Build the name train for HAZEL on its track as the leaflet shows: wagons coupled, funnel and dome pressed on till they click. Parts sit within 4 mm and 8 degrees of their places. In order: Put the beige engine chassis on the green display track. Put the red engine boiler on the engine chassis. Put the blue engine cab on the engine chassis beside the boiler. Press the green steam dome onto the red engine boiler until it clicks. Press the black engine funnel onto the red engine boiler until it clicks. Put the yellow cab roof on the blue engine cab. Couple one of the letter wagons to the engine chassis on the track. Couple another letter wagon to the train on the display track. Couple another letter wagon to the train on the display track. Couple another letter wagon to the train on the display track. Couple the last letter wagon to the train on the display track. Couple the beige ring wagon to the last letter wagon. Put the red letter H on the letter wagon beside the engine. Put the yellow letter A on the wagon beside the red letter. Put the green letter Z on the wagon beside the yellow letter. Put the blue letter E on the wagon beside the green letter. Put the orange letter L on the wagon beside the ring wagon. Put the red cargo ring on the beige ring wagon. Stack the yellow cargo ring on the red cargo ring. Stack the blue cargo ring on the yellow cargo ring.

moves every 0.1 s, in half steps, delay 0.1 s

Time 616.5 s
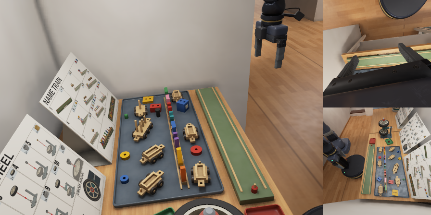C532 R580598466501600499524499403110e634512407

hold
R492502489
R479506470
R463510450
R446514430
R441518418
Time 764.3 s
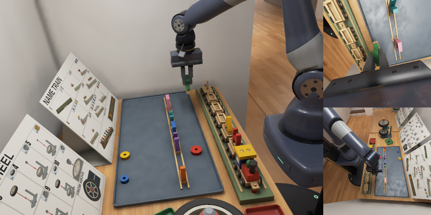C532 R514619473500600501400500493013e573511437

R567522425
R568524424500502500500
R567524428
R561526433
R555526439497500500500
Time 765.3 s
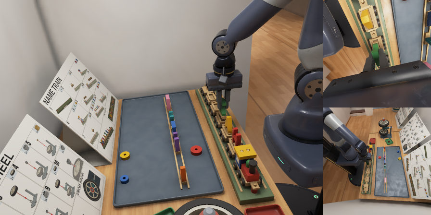C532 R538630446500600500400500494013e588506425

hold
hold
hold
R500500503
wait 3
R500502500
R499506499500502500500
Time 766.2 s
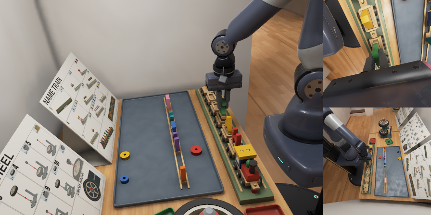C532 R538630447500600500400500494013e588506426

R499508499
R499508501500502500500
R501508501
R500510500
R500510500
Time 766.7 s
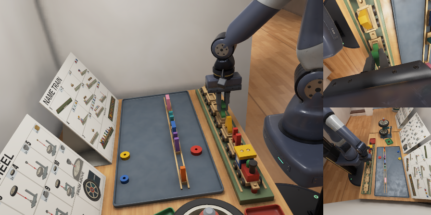C532 R538632446500600500400500496013e586506427

R500508500
R500506500
hold
hold
R500500500
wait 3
R500500500500500500510
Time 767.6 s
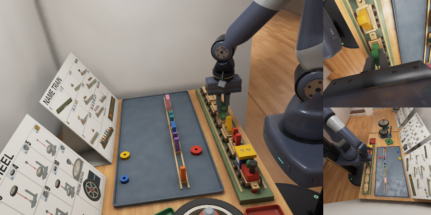C532 R538633446500600500400500496013e585506427

hold
hold
hold
R501492501
R501476501
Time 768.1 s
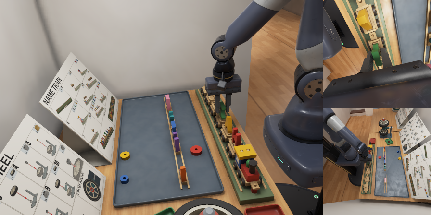C532 R538633446500600500400500496023e585506427

R497454500500500500505
R489430497
R470430492
R440460483500498500500
R413494478
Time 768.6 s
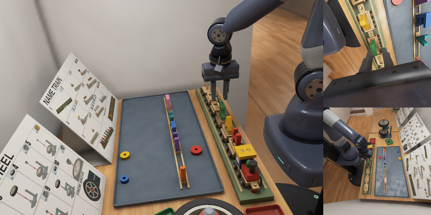C532 R531619445500600501400500495028e592505423

R402516475500496500500
R404528475
R407536475499498501500
R411540477499498501500
R418540478499496501500
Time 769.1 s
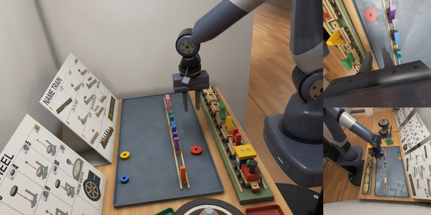C532 R506626438501600500400501493028e568511427

R430536482
R452528488
R470518492
hold
hold
